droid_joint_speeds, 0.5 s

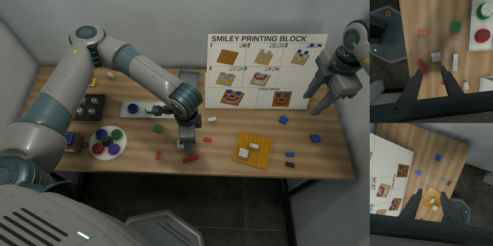R joints 105 30 -98 78 -77 92 -83, 704 -201 257, 0 0 -100, -76 -65 0, 50. L joints 84 30 -91 126 83 -89 42, 456 88 95, 0 0 -100, 81 59 0, 50. Torso joints 688. Base. Camera 175 -113 878, 38 28 -88, 55 -83 -3

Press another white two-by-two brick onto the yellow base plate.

[0.00, 0.00, 0.00, 0.00, 0.00, 0.00, 0.00, 0.61, -0.11, 0.11, -0.07, -0.01, -0.15, 0.06, -0.10, 0.61, 0.000, 0.000, 0.000, 0.000]
